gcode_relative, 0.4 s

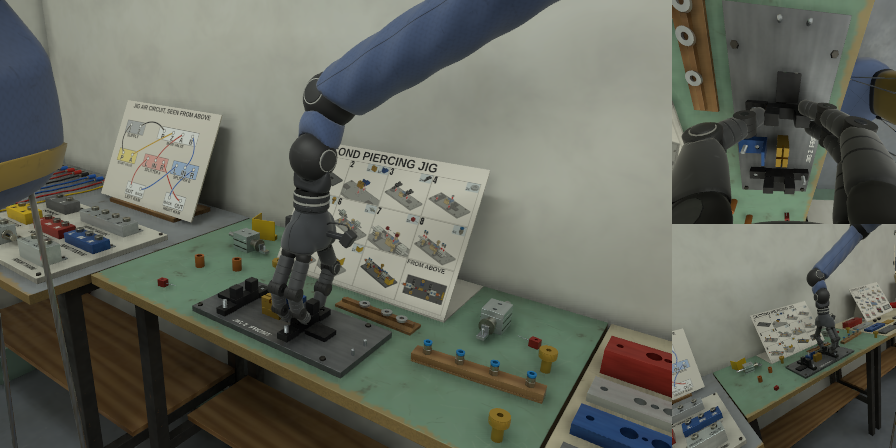R 509 -330 58, -1 2 -100, -94 33 2, 46, tips 0 -35 176, 15 28 177, -15 40 178. Base. Camera -317 -604 521, 91 25 -34, 27 -96 2

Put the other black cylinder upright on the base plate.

G91 G1 X-0.1 Y0.1 Z-3.6 A0.0 B0.0 C0.0 S31.1
